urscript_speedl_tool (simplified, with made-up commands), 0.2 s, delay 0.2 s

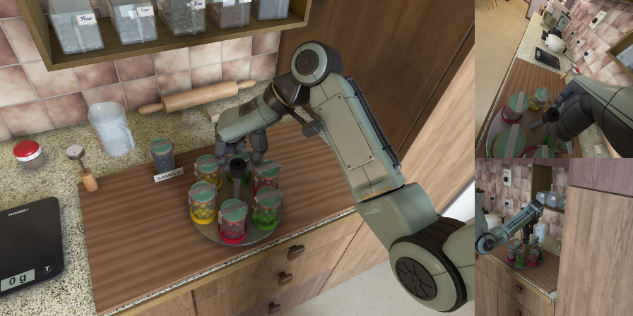R 20 494 448, 1 100 -1, -100 1 2, 17, tips 19 31 149, 20 82 151, 8 53 89, -13 48 80. Base. Camera 654, 3 73 69, 100 -4 0

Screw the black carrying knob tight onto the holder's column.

speedl(in_tool([-0.002, 0.004, 0.000, 0.02, -0.02, 1.35]), a=5)
rq_move(253)
set_thumb([0.006, 0.032, -0.010])
set_index([0.007, -0.032, -0.011])
set_middle([0.000, 0.000, -0.010])
set_ring([0.000, 0.000, -0.010])
set_base([0.000, 0.000, 0.00])
